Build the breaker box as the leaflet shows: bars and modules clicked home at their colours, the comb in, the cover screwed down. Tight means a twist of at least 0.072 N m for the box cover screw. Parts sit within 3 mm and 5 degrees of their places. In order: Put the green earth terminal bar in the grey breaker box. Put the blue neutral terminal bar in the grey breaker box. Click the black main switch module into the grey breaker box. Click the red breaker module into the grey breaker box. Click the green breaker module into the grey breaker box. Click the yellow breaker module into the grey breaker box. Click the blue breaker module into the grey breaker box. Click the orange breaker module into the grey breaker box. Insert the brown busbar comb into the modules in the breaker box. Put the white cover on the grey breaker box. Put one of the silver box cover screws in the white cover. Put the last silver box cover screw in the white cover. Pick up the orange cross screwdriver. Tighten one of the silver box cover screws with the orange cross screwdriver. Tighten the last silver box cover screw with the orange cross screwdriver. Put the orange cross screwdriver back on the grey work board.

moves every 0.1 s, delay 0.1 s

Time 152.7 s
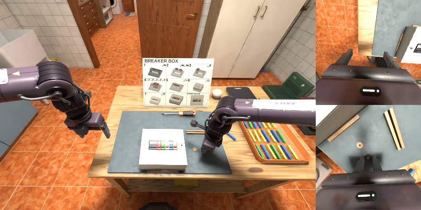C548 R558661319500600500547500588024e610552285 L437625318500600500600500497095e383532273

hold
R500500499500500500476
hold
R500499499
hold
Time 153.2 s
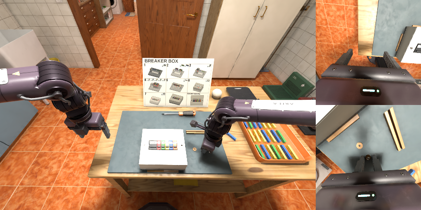C548 R558661319500600500547500588008e610552285 L437625318500600500600500497095e383532273

hold
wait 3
R500496499
R500492499
R496484499500495500500
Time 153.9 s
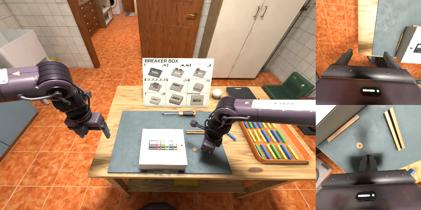C548 R558660319500600500547500588008e611551284 L437625318500600500600500497095e383532273

R491476498500489500500
R482474497500479500500
R473475497500470500500
R469476497500465500500e478481516
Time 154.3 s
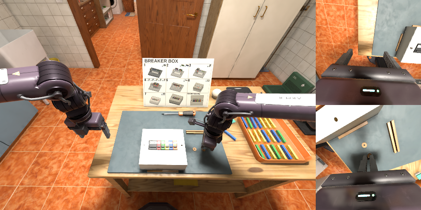C548 R550649318500600501518499598008e608546286 L437625318500600500600500497095e383532273

R467477496500462500500e476481516
R467478496500461500500
R468480495500463500500
R471487496500467500500
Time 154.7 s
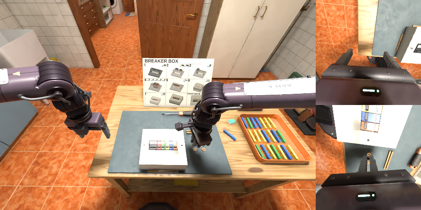C548 R536640317500600501461499592008e598538293 L437625318500600500600500497095e383532273

R476495497500471500500
R485501498500481500500
R493504498500491501500
R498503499
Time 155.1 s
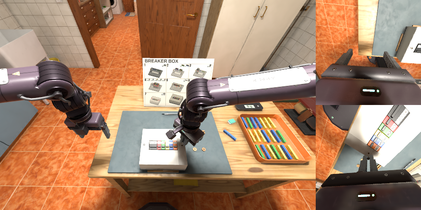C548 R528639316500600500435500576008e592537296 L437625318500600500600500497095e384532273

hold
R501500499500500500500
hold
hold
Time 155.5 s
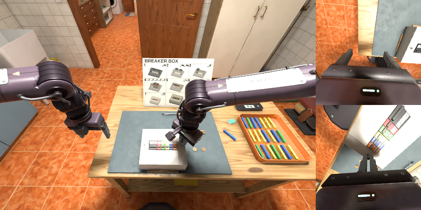C548 R528640316500600500434500575008e591537296 L437625318500600500600500497095e383532273

hold
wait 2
R501502498
R501504498
R501506498
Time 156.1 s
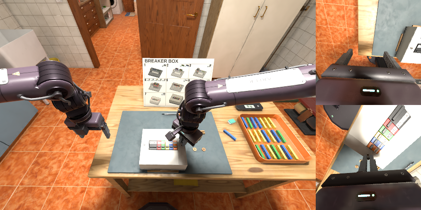C548 R528641316500600500434500575008e591537297 L437625318500600500600500497095e383532273

R500506498
R500506498
R501505499
R501504499
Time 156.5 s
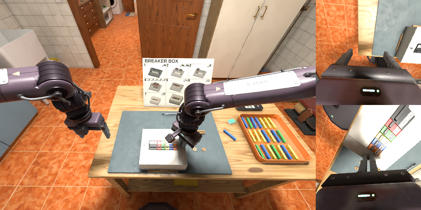C548 R528643316500600500434500575008e591539297 L437625318500600500600500497095e383532273

R501503499
hold
hold
hold
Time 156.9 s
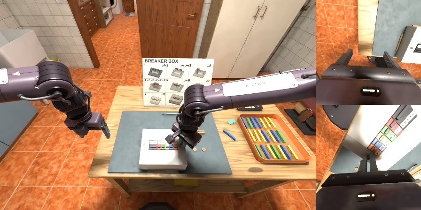C548 R528644316500600500434499575008e591539298 L437625318500600500600500497095e383532273

R500501499500524500500
R500501499500548500500e500509502
R500501499500556500500
R500501499500556500500
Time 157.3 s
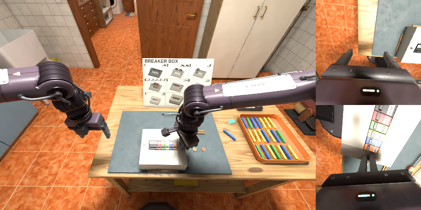C548 R528645316500600500495500600008e591542298 L437626318500600500600500497095e383532273

R500501499500556500500
R500501500500557500500
R500501500500557501500e502510500
R500501500500557501500
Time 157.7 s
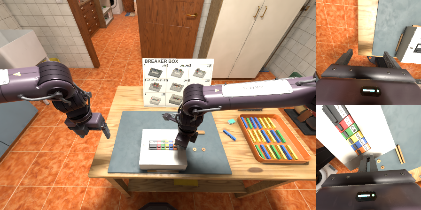C548 R528645316500600500573500569008e593547298 L437626318500600500600500497095e383532273

R500501500500557500500e498502501
R501501500500556500500e497498501
R501501500501557500500
R501501500501557500500e500498500
